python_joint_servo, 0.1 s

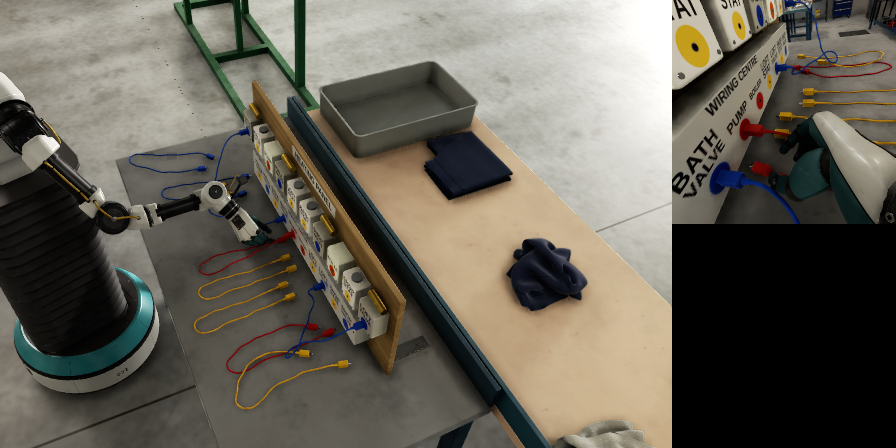R joints 17 39 69 -14 -63 129, 493 -670 45, 64 -27 -72, -39 -92 0, 15, tips 15 26 124, 15 68 125, 6 43 74, -10 41 66, -21 39 59. Torso joints 369. Base. Camera -287 -1764 1506, 48 49 -72, 74 -67 4
arm.servo_j([0.298, 0.675, 1.199, -0.243, -1.099, 2.254])
arm.gripper.move(0.015)
arm.move_thumb(0.015, 0.026, 0.124)
arm.move_index(0.015, 0.068, 0.125)
arm.move_middle(0.006, 0.043, 0.074)
arm.move_ring(-0.010, 0.041, 0.066)
arm.move_little(-0.021, 0.039, 0.059)
torso.move(0.369)
base.move(0.000, 0.000, 0.000)

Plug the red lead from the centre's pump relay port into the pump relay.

arm.servo_j([0.329, 0.655, 1.159, -0.268, -1.100, 2.260])
arm.move_index(0.015, 0.069, 0.125)
base.move(0.000, 0.000, 0.001)
